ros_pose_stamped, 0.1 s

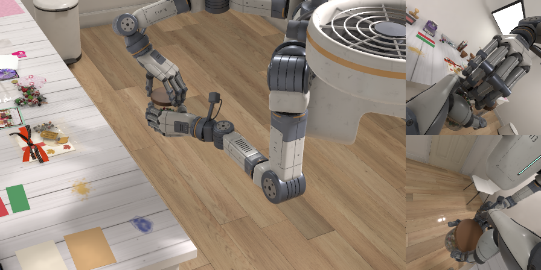R 419 -35 159, -1 -1 -100, -100 4 1, 74, tips 13 5 125, 21 95 125, 4 92 125, -12 88 122, -28 90 109. L 433 -59 113, 62 -78 -9, -78 -62 0, 60, tips 15 -1 125, 20 -77 125, 5 -75 125, -12 -79 122, -27 -88 109. Camera -94 1390 1062, 22 -80 -56, -95 -30 5
right_pose: {position: {x: 0.4191, y: -0.0355, z: 0.1593}, orientation: {x: 0.692, y: -0.722, z: 0.001, w: 0.005}}
right_gripper: {position: 0.0738}
right_thumb: {thumb_x: 0.0133, thumb_y: 0.0049, thumb_z: 0.1248}
right_index: {index_x: 0.0214, index_y: 0.0948, index_z: 0.1252}
right_middle: {middle_x: 0.0043, middle_y: 0.0925, middle_z: 0.1253}
right_ring: {ring_x: -0.0124, ring_y: 0.0883, ring_z: 0.1216}
right_little: {little_x: -0.0278, little_y: 0.0898, little_z: 0.1087}
left_pose: {position: {x: 0.4328, y: -0.0588, z: 0.1130}, orientation: {x: 0.665, y: -0.321, z: 0.607, w: 0.293}}
left_gripper: {position: 0.0598}
left_thumb: {thumb_x: 0.0151, thumb_y: -0.0015, thumb_z: 0.1253}
left_index: {index_x: 0.0201, index_y: -0.0772, index_z: 0.1247}
left_middle: {middle_x: 0.0046, middle_y: -0.0753, middle_z: 0.1250}
left_ring: {ring_x: -0.0119, ring_y: -0.0787, ring_z: 0.1221}
left_little: {little_x: -0.0275, little_y: -0.0877, little_z: 0.1092}

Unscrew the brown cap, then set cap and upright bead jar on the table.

right_pose: {position: {x: 0.4184, y: -0.0367, z: 0.1603}, orientation: {x: 0.812, y: -0.584, z: 0.008, w: 0.005}}
right_gripper: {position: 0.0587}
right_thumb: {thumb_x: 0.0170, thumb_y: 0.0410, thumb_z: 0.1195}
right_index: {index_x: 0.0200, index_y: 0.0721, index_z: 0.1255}
right_middle: {middle_x: 0.0053, middle_y: 0.0775, middle_z: 0.1241}
right_ring: {ring_x: -0.0123, ring_y: 0.0882, ring_z: 0.1216}
right_little: {little_x: -0.0280, little_y: 0.0905, little_z: 0.1088}
left_pose: {position: {x: 0.4317, y: -0.0597, z: 0.1119}, orientation: {x: 0.653, y: -0.349, z: 0.591, w: 0.321}}
left_gripper: {position: 0.0448}
left_thumb: {thumb_x: 0.0141, thumb_y: -0.0323, thumb_z: 0.1253}
left_index: {index_x: 0.0200, index_y: -0.0588, index_z: 0.1218}
left_middle: {middle_x: 0.0042, middle_y: -0.0648, middle_z: 0.1219}
left_ring: {ring_x: -0.0119, ring_y: -0.0739, ring_z: 0.1216}
left_little: {little_x: -0.0262, little_y: -0.0830, little_z: 0.1102}
